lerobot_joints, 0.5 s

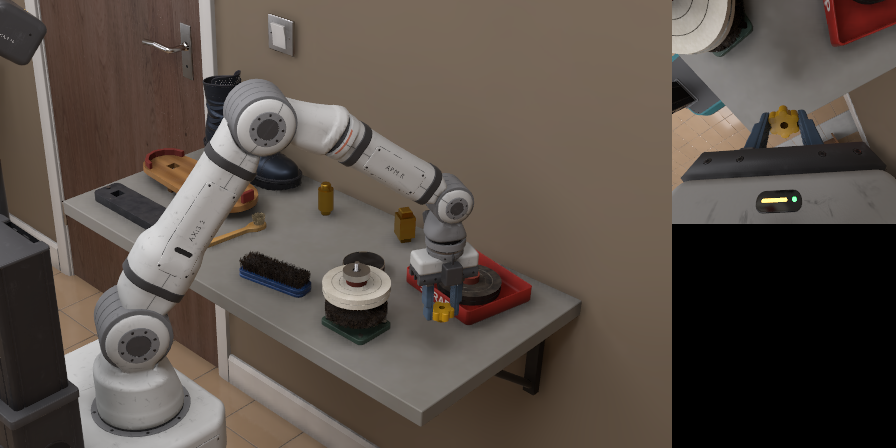R joints 27 28 98 0 54 -90, 542 -246 114, 0 0 -100, 89 -45 0, 39. Torso joints 418. Base. Camera -727 -1241 1169, 62 62 -48, 71 -71 1
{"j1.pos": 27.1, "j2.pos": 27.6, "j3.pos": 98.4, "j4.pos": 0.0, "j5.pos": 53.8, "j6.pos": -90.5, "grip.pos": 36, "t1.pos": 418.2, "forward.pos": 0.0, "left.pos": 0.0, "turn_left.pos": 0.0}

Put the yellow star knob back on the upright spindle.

{"j1.pos": 22.0, "j2.pos": 19.6, "j3.pos": 98.7, "j4.pos": -0.5, "j5.pos": 61.6, "j6.pos": -111.8, "grip.pos": 27, "t1.pos": 418.1, "forward.pos": 0.0, "left.pos": 0.0, "turn_left.pos": 0.0}
